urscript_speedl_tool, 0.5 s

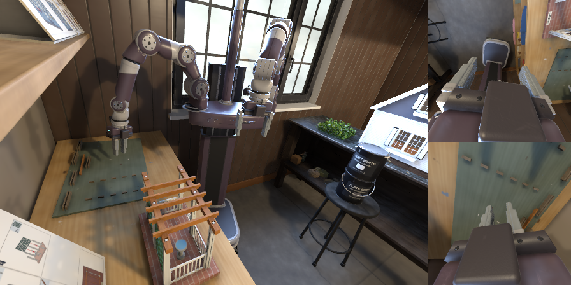R -387 493 770, -6 99 -13, -56 -14 -82, 29. L 171 280 655, 0 100 0, -99 0 -14, 94. Base. Camera 1448, 5 46 89, 99 -11 0

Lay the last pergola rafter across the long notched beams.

speedl(in_tool([-0.213, 0.032, 0.065, -0.09, -0.14, 0.89]), a=5) # right
rq_move(176) # right
speedl(in_tool([-0.001, 0.000, 0.000, 0.00, 0.00, 0.00]), a=5) # left
rq_move(0) # left
set_base([0.000, 0.000, 0.000])
